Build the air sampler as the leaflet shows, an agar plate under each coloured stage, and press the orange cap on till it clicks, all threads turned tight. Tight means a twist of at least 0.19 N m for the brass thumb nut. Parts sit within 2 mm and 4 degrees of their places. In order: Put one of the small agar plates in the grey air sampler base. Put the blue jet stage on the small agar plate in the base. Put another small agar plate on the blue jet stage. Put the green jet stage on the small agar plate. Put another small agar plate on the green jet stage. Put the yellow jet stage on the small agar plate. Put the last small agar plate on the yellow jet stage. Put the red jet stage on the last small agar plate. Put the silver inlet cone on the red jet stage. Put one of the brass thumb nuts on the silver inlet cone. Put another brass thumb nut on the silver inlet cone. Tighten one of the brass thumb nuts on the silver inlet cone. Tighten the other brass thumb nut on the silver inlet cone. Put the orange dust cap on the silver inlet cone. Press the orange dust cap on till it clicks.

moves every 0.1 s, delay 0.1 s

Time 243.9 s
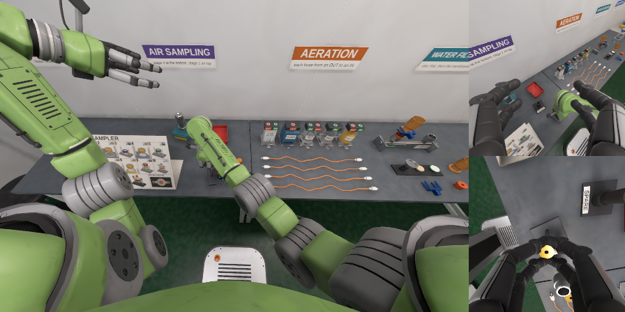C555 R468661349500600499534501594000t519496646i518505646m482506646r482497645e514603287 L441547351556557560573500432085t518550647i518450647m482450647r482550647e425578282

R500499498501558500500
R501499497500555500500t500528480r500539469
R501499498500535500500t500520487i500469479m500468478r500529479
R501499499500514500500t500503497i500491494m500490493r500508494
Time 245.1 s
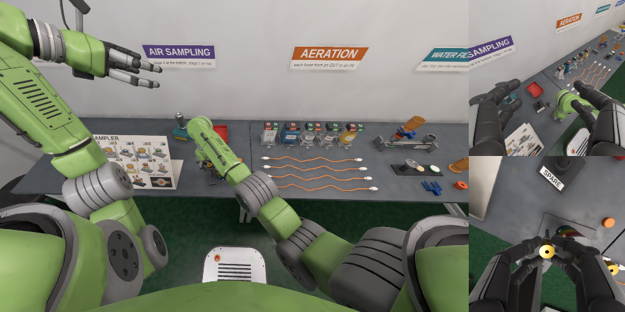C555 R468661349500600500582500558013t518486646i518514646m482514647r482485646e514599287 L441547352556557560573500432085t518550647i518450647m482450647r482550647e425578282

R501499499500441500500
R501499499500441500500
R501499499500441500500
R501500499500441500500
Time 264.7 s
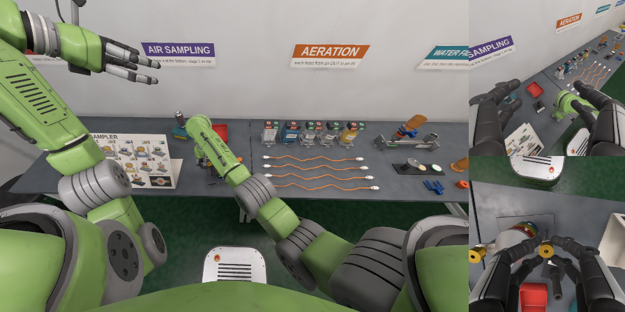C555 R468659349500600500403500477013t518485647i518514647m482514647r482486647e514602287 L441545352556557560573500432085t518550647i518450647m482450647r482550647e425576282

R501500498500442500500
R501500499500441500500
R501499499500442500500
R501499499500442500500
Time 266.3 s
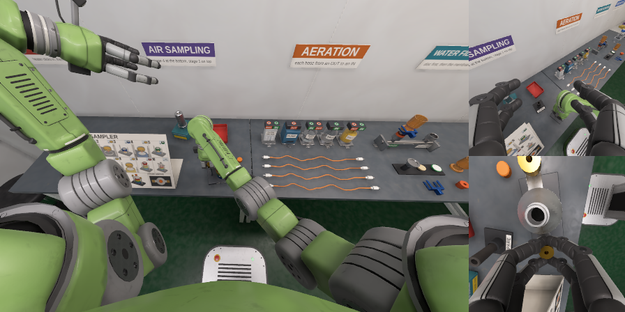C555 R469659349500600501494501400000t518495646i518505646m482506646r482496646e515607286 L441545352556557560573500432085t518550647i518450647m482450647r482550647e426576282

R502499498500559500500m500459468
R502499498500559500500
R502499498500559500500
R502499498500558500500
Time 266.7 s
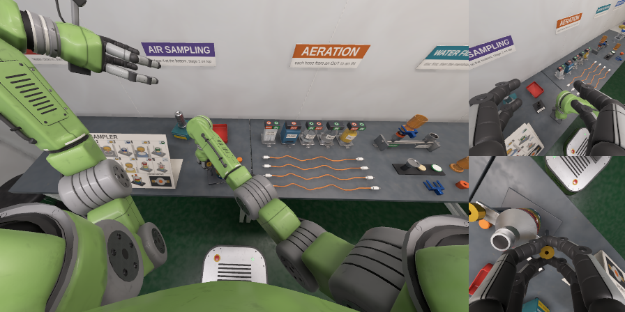C555 R469659349500600501420501440000t518496646i518505646m482505646r482496646e515603286 L441545351556557560573500432085t518550647i518450647m482450647r482550647e426576282

R501499498500558500500
R501499498500558500500
R501499498500559500500
R500499498500559500500
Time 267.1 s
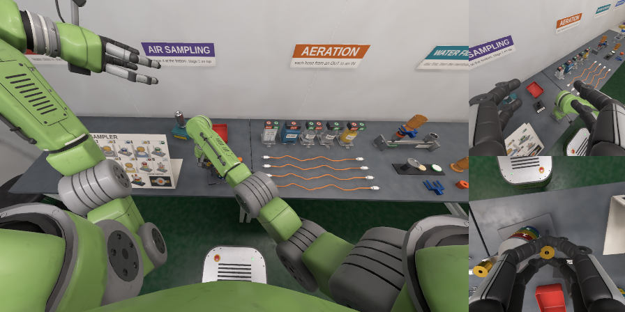C555 R468659349501600500402501522000t518496646i518505646m482505646r482496646e514598286 L441545351556557560573500432085t518550647i518450647m482450647r482550647e425576282

R500499498500559500500
R500499498500558500500
R500499499500558501500
R500499499500559501500
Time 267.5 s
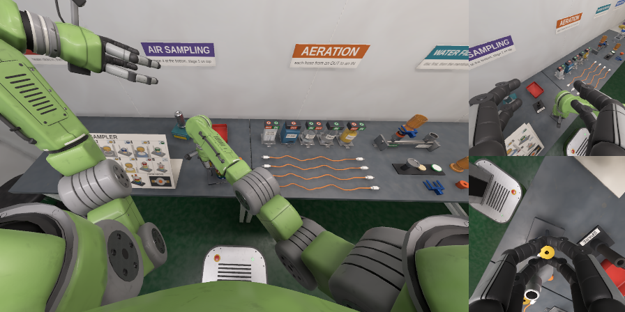C555 R468660349501600499453501588000t518496646i518505646m482505646r482496646e514593287 L441545351556557560573500432085t518550647i518450647m482450647r482550647e425576282

R500499499500559500500
R500499499500558500500
R501499500501558500500
R501499500501558500500
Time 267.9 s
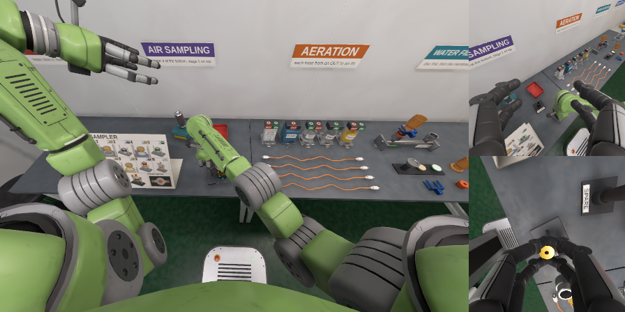C555 R468660349500600499537501593000t518496646i518505646m482505646r482496646e513588287 L440545351556557560573500432085t518550647i518450647m482450647r482550647e425576282

R501499500500559500500
R501499500500559500500
R501499499500558500500
R501499498501554500500t500529480i500460469m500460469r500540468
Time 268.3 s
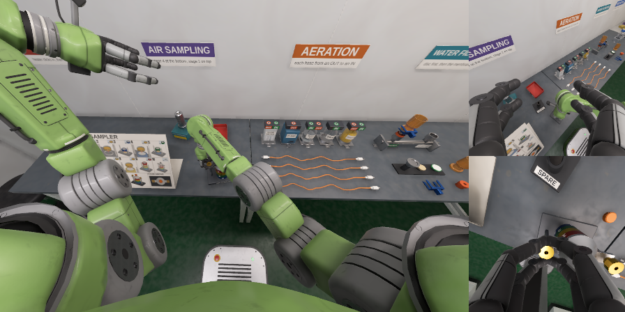C555 R468660350500600499595500532000t518496646i518505646m482505646r482496646e514588288 L441545352556557560573500432085t518550647i518450647m482450647r482550647e425576283

R501499498501535500500t500521487i500469479m500469479r500530479
Rt500504496i500491494m500490494r500509494
R501499499500502500500t500491500i500507500m500507500r500492500
Rt500491501i500509501m500509501r500490501
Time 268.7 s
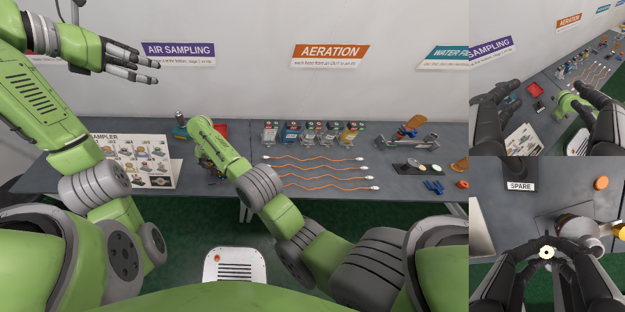C555 R469660349500600500600500491000t519494646i518505645m482506646r482495646e514588287 L441545352556557560573500432085t518550647i518450647m482450647r482550647e425576282

hold
Rt500496501m500505501r500494501
R501499499500496501500e500504501
R500498498500476501500
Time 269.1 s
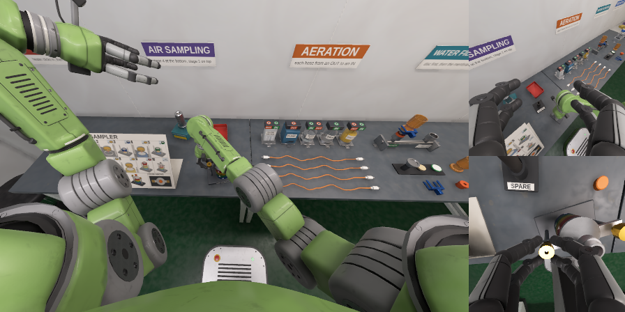C555 R469659349500600500600500491011t519486647i518513647m482514647r482486647e514588287 L441545352556557560573500432085t518550647i518450647m482450647r482550647e425576282

R500498498500455500500i500501500
R500498499500445500500
R500499499500442500500
R500499499500441500500
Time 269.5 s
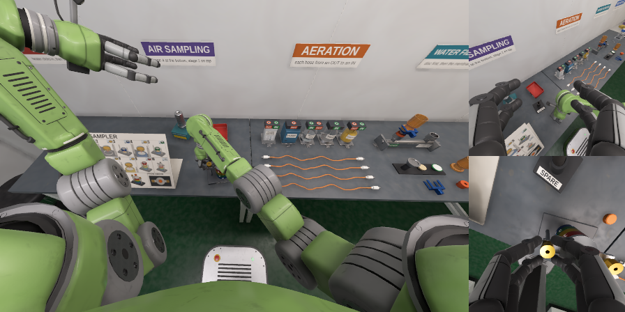C555 R468658349500600499585501553013t519485647i518514647m482514647r482486647e514590287 L441544351556557560573500432085t518550647i518450647m482450647r482550647e425576282

R501499498500441500500
R502499499500442500500
R502500499500442500500
R501500499500442500500
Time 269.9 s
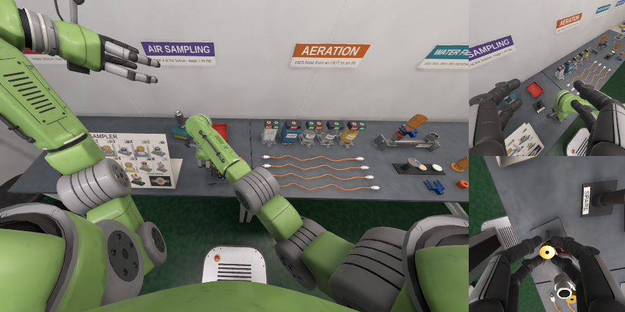C555 R468658349500600499514501599013t519485647i518514647m482514647r482486647e514594287 L441544352556557560573500432085t518550647i518450647m482450647r482550647e425576282

R501499498500442500500
R501499498500442500500
R501499499500442500500
R501500499500442500500
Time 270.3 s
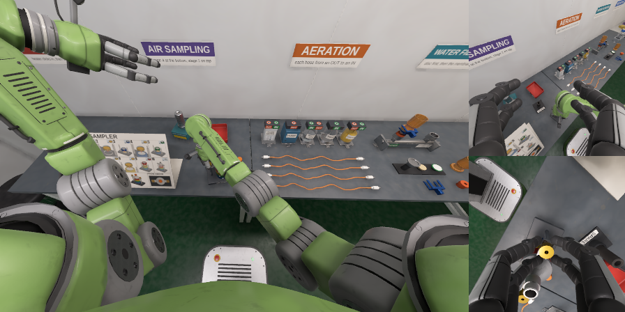C555 R468658349501600500434501575013t519485647i518514647m482514647r482486647e514597287 L441544352556557560573500432085t518550647i518450647m482450647r482550647e425576282

R501499499500442500500
R501499499500442500500
R501499499500442500500
R501499499500442500500
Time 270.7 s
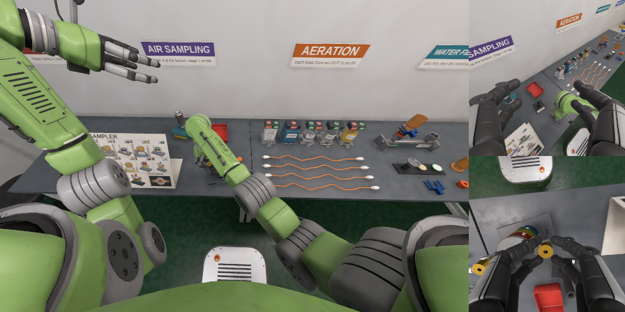C555 R468658349500600500400501498013t519485647i518514647m482514647r482486647e514600287 L441544352556557560573500432085t518550647i518450647m482450647r482550647e425576282

R501500499500442500500
R501500499500442500500
R501499499500442500500
R502498499500442500500
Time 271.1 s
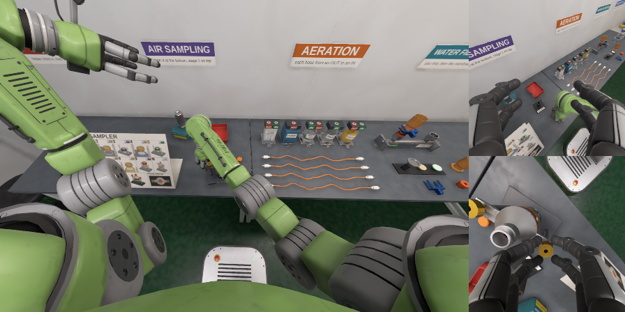C555 R468658349500600500436500423013t519485647i518514647m482514647r482486647e514604287 L441544352556557560573500432085t518550647i518450647m482450647r482550647e425576282

R501499498500442500500
R501499498500442500500
R501499499500442500500t500503500i500497500m500497500r500503500
R502500499500442500500t500505500i500495500m500495500r500505500
